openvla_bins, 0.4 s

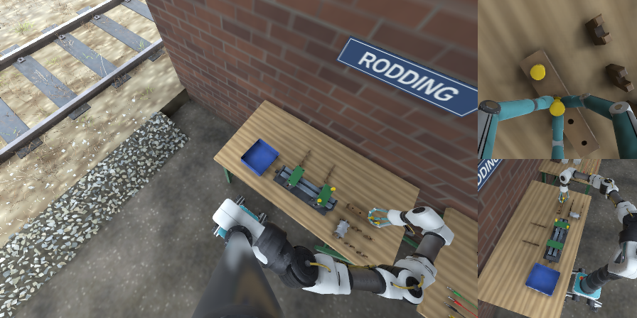R 820 364 982, -5 36 93, -99 -14 0, 9, tips 0 -12 200, 9 5 199, -9 6 199. Base. Camera 1117, -1 -36 -93

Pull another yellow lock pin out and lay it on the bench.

128 131 134 128 128 128 0 128 123 130 132 131 132 124 129 133 128 128 128
